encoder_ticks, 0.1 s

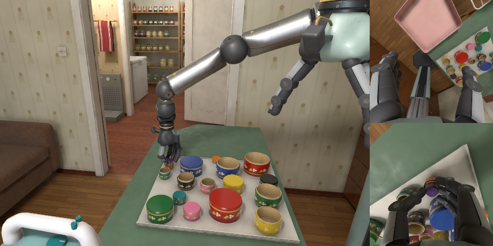R joints 57 61 -95 37 -58 14 -125, 412 -691 52, -5 -1 -100, -96 -27 5, 23, tips 0 -20 144, 23 17 146, 0 21 147, -23 17 146. L joints 123 -10 -117 70 -70 41 -101, 554 -85 441, 0 0 -100, 0 -100 0, 126, tips 0 76 145, 23 -74 147, 0 -74 147, -23 -74 147. Torso joints 899. Base. Camera 932 54 564, -59 -73 -36, -78 63 0
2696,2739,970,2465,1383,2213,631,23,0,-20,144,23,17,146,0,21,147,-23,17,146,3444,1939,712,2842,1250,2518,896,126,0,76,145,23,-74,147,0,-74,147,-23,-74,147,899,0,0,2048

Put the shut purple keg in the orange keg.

2697,2739,970,2465,1383,2213,631,8,0,-18,144,23,17,146,0,15,145,-23,17,146,3444,1939,712,2841,1250,2519,895,126,0,76,145,23,-74,147,0,-74,147,-23,-74,147,899,0,0,2048
